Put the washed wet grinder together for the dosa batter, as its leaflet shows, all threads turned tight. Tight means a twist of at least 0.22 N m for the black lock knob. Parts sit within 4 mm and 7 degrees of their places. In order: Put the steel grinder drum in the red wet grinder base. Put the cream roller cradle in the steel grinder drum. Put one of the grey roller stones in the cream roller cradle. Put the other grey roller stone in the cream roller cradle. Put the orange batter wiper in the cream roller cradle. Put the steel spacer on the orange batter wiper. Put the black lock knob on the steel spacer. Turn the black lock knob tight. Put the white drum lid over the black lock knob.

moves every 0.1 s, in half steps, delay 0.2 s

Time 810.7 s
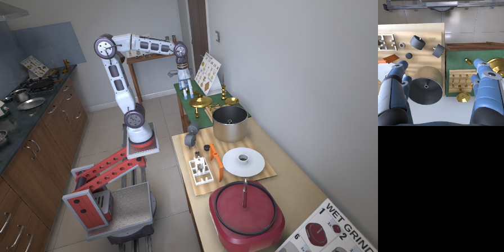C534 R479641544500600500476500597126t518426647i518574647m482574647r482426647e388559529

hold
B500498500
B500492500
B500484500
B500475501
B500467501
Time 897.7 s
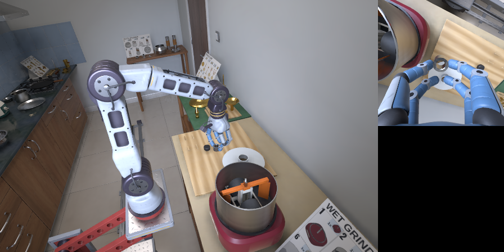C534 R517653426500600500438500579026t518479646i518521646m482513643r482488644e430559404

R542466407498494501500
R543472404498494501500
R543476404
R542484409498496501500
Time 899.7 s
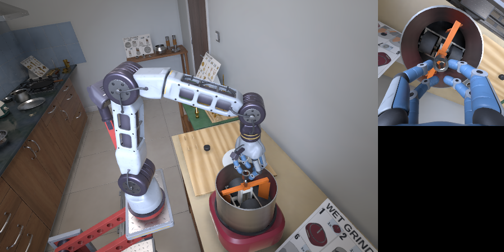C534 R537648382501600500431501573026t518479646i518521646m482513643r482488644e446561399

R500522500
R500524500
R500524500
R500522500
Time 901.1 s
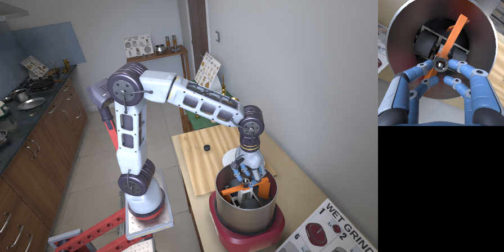C534 R537658382501600500432501573027t518479646i518521646m482513643r482488644e449562398

Rt500499500i500501500m500502500r500498500
R500498500i500501500m500502500r500498500
R500490500t500495500i500505500m500506501r500494501
R500476500t500492500i500509500m500513502r500486502
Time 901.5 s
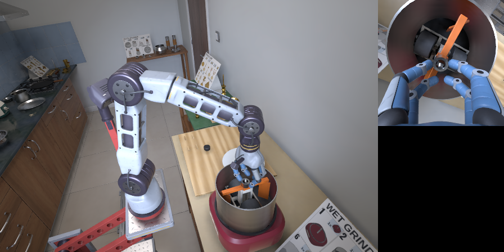C534 R537658382501600500432501573029t518477646i518522646m482514643r482487644e449562398

R501462502m500514502r500485502
R498454507i500505500m500511502r500488502
R493454525m500507501
R485460548r500497501
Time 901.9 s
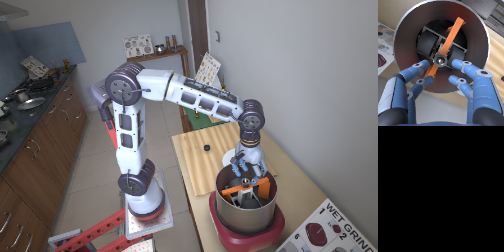C534 R537652382501600500431501573045t518469646i518530646m482526645r482474646e448561399

R478472575r500498500
R473484595
R469502603r500499500
R467518603
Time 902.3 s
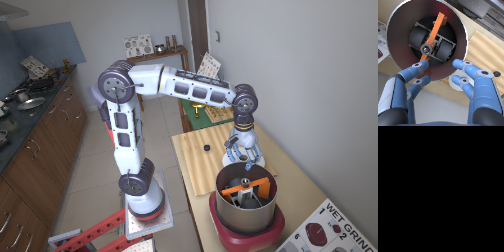C534 R533645395501600499431501573046t518469646i518531646m482530646r482470646e441560401

R467532603
R471540602
R472544598
R471548596
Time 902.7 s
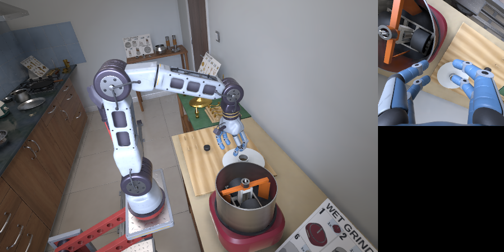C534 R527648415501600499431501573046t518469646i518531646m482531646r482469646e436559404

R471552596
R471556596504500501500
R473558593
R474560591
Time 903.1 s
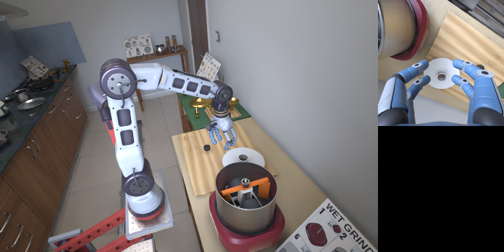C534 R520660438501600499432501573046t518469646i518531646m482531646r482469646e438560407

R474564589
R474564589
R476564588
R475566586
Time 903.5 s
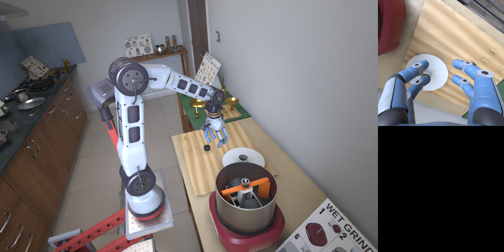C534 R513673458500600499432501573046t518469646i518531646m482531646r482469646e444561414

R475568586
R475568586
R477564579
R479560571
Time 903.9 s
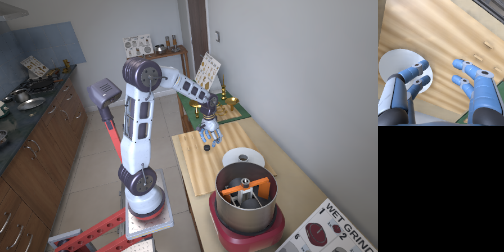C534 R508688477500600499432501573046t518469646i518531646m482531646r482469646e452565426

R483550557
R486538546
R490526530
R495516518
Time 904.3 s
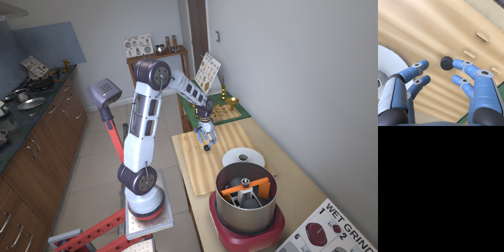C534 R504699490500600499432501573046t518469646i518531646m482531646r482469646e458571439

R498506509
hold
hold
hold
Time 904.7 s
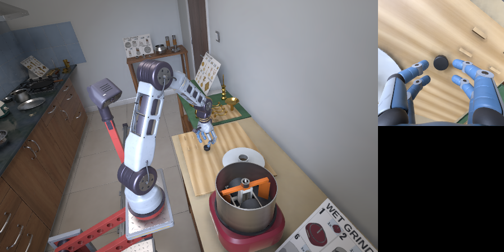C534 R502703495500600500432500573046t518469646i518531646m482531646r482469646e460573443

R499508498
R499516496
R499526496
R497534497
R498534499
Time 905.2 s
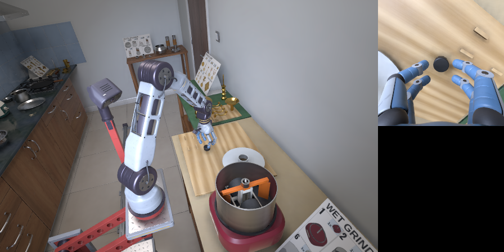C534 R502704495500600500432500573046t518469646i518531646m482531646r482469646e460573444

R500528500
R501520502
R500514500
R500508500
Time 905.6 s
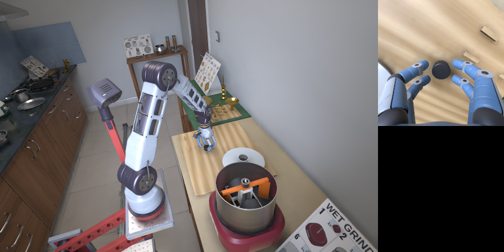C534 R502712494500600500432500573046t518469646i518531646m482531646r482469646e463576447

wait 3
Rt500503500i500497500m500497500r500503500
Rt500504500i500496500m500496500r500505500
Rt500504500
Rt500504500i500496500m500496500r500505500
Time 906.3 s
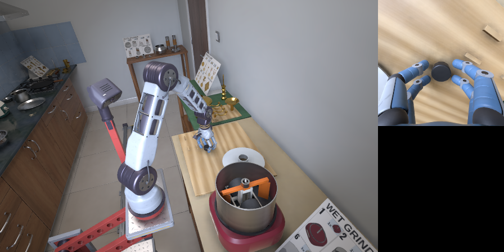C534 R502713494500600500432500573044t518470646i518530646m482530646r482470646e464577448

Rt500504500i500496500m500496500r500505500
Rt500504500i500496500r500505500
Rt500504500i500496500m500496500r500505500
Rt500504500i500496500m500496500r500505500
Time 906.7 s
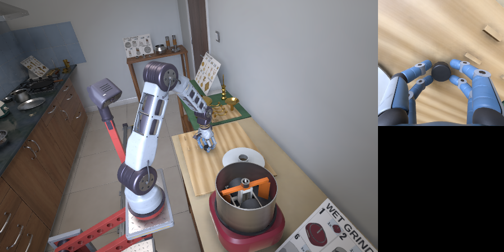C534 R502713494500600500432500573035t518475646i518526646m482525646r482475646e464577448

Rt500504500i500496500r500505500
Rt500504500i500496500m500496500r500505500
Rt500504500i500496500r500505500
Rt500504500i500501500m500496500r500499500
